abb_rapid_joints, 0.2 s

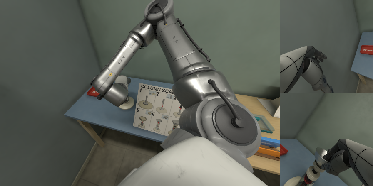R joints 107 53 -111 132 -133 107 -40, 548 -258 218, 39 -31 -87, 68 -54 50, 0, tips 18 44 134, 25 57 136, 6 58 135, -11 47 60. L joints 89 63 -47 112 77 -99 65, 643 207 473, 0 0 -100, -100 0 0, 104, tips 9 10 133, 25 -112 135, 6 -113 135, -11 -113 131. Torso joints 760. Base. Head -39 44. Camera 120 -52 612, 55 -46 -70, -64 -77 0
T_ROB_R: MoveAbsJ [107.3,52.6,-111.2,131.8,-133.5,106.7,-39.5], vmax, fine, tool0;
T_ROB_R: g_MoveTo 0.0;
T_ROB_R: Set_thumb [17.5,44.1,133.8];
T_ROB_R: Set_index [25.3,57.2,135.8];
T_ROB_R: Set_middle [6.2,57.7,134.7];
T_ROB_R: Set_ring [-10.9,47.0,60.1];
T_ROB_L: MoveAbsJ [88.6,63.5,-47.4,112.3,77.2,-98.6,64.8], vmax, fine, tool0;
T_ROB_L: g_MoveTo 103.7;
T_ROB_L: Set_thumb [8.8,10.0,133.1];
T_ROB_L: Set_index [24.9,-112.5,134.8];
T_ROB_L: Set_middle [6.5,-112.6,135.3];
T_ROB_L: Set_ring [-11.3,-113.2,131.3];
Set_torso [759.8];
Set_base [0.0,0.0,0.0];
Set_head [-39.5,44.0];

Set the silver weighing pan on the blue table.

T_ROB_R: MoveAbsJ [113.2,53.5,-112.4,131.9,-129.2,104.3,-40.8], vmax, fine, tool0;
T_ROB_R: Set_thumb [23.5,87.1,107.8];
T_ROB_R: Set_index [19.5,31.5,122.5];
T_ROB_R: Set_middle [4.9,37.4,121.2];
T_ROB_R: Set_ring [-10.9,47.1,60.1];
T_ROB_L: MoveAbsJ [88.6,63.6,-47.3,112.4,77.3,-98.7,64.8], vmax, fine, tool0;
